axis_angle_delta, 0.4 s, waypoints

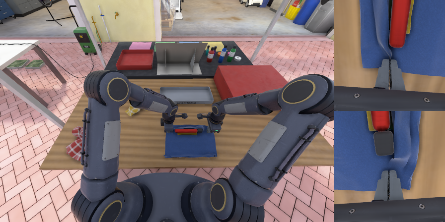R 426 -262 15, 0 1 -100, 100 0 0, 1. L 429 -11 16, 0 0 -100, -100 0 0, 2. Base. Head 0 52. Camera 49 -1 693, 62 0 -78, 0 -100 0

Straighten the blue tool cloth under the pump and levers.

right position: -0.3 0.0 0.1; gripper: 0.0
left position: -0.2 -0.1 -0.1; gripper: 0.4
base: 0.0 0.0 0.0
